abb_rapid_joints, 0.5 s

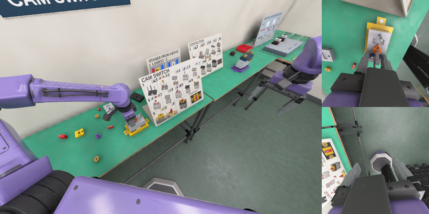R joints 149 60 44 97 77 118 -153, 481 -360 257, 0 0 -100, -64 -76 0, 94. L joints 140 53 35 126 -51 -77 33, 407 227 81, 0 0 -100, -71 -70 0, 38. Torso joints 725. Base. Camera 126 13 586, 63 10 -77, 16 -99 0
T_ROB_R: MoveAbsJ [149.1,59.9,44.3,96.8,76.9,117.7,-152.6], vmax, fine, tool0;
T_ROB_R: g_MoveTo 94.0;
T_ROB_L: MoveAbsJ [140.0,52.6,35.4,126.3,-50.8,-77.4,32.6], vmax, fine, tool0;
T_ROB_L: g_MoveTo 37.6;
Set_torso [725.4];
Set_base [0.0,0.0,0.0];

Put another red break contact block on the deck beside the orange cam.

T_ROB_R: MoveAbsJ [149.0,59.8,44.4,96.9,77.0,117.5,-152.4], vmax, fine, tool0;
T_ROB_L: MoveAbsJ [151.8,56.5,33.4,125.4,-39.2,-88.2,38.2], vmax, fine, tool0;
Set_torso [726.5];
